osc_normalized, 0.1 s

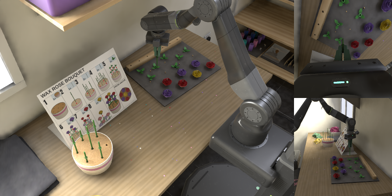R 643 -51 995, 0 0 -100, -86 -52 0, 5. Base. Camera -121 824 1988, 45 -47 -76, -72 -69 0

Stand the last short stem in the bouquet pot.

[-0.049, 0.139, 0.005, -0.007, -0.001, -0.008, 0.92, 0.000, 0.000, 0.000]
